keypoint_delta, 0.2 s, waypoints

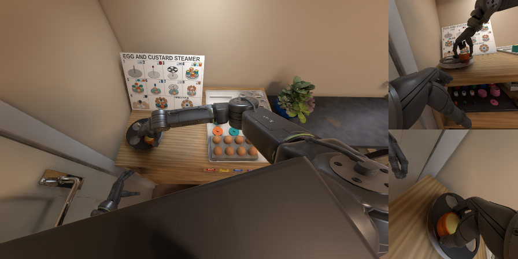R -220 577 283, 0 100 5, -98 -1 20, 45, tips 13 9 105, 20 67 105, 5 67 105, -9 36 47, -18 35 43. L -264 622 84, 48 78 41, 33 27 -90, 81, tips 13 10 103, 18 -89 104, 3 -90 105, -11 -90 102, -24 -88 86. Base. Head -15 60. Camera 630, 0 87 50, 100 0 0

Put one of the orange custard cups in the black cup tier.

R500504501487500500513500495t500501500i500500500m500500500r501499500l501499500 L500500499501500502499500502 B500500500 E501500
